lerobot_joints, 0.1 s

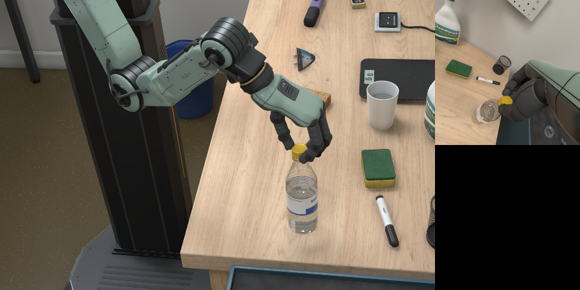R joints -59 23 110 14 -98 -16, 323 525 225, 0 1 -100, 16 99 0, 21, tips 19 35 148, 26 74 149, 5 77 150, -16 71 145. Torso joints 773. Camera 1369 639 1153, -73 -19 -66, -17 98 -10
{"j1.pos": -58.5, "j2.pos": 22.9, "j3.pos": 110.2, "j4.pos": 13.6, "j5.pos": -97.8, "j6.pos": -16.0, "grip.pos": 19, "thumb_x.pos": 19.2, "thumb_y.pos": 35.2, "thumb_z.pos": 148.3, "index_x.pos": 26.5, "index_y.pos": 74.2, "index_z.pos": 149.3, "middle_x.pos": 4.9, "middle_y.pos": 77.0, "middle_z.pos": 149.7, "ring_x.pos": -16.2, "ring_y.pos": 71.0, "ring_z.pos": 145.4, "t1.pos": 773.2}

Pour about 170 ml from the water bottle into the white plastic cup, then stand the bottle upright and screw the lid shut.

{"j1.pos": -63.9, "j2.pos": 21.1, "j3.pos": 112.2, "j4.pos": -2.0, "j5.pos": -96.3, "j6.pos": 2.1, "grip.pos": 6, "thumb_x.pos": 21.5, "thumb_y.pos": 63.6, "thumb_z.pos": 138.2, "index_x.pos": 26.1, "index_y.pos": 58.5, "index_z.pos": 143.6, "middle_x.pos": 5.9, "middle_y.pos": 64.1, "middle_z.pos": 144.9, "ring_x.pos": -16.2, "ring_y.pos": 71.4, "ring_z.pos": 145.5, "t1.pos": 772.8}
